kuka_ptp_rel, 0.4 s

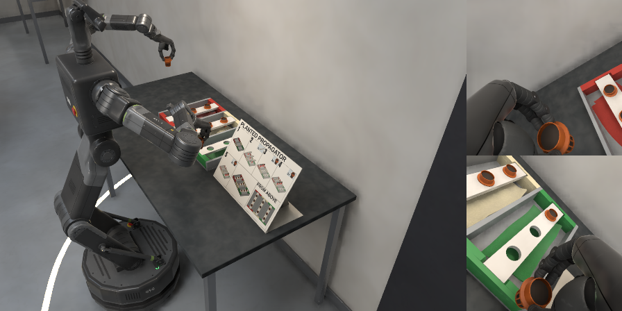R joints 54 62 -76 134 32 -69 65, 369 -191 164, 0 0 -100, 98 21 0, 29, tips 14 24 124, 24 67 125, 6 69 125, -10 43 56, -22 42 51. L joints 121 68 -113 114 73 -69 56, 471 325 358, 0 0 -100, -99 -13 0, 30, tips 15 -23 124, 24 -67 125, 6 -68 126, -10 -43 56, -22 -42 51. Torso joints 394. Base. Camera -318 -1524 1157, 44 68 -59, 84 -54 1

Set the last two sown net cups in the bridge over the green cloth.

R: PTP_REL {A1 0.17, A2 -4.05, A3 0.22, A4 -3.42, A5 -0.81, A6 -2.09, A7 1.50}
R: GRIP(14.3)
L: PTP_REL {A1 0.03, A2 -0.03, A3 0.02, A4 0.07, A5 -0.02, A6 -0.06, A7 0.09}
L: GRIP(14.9)
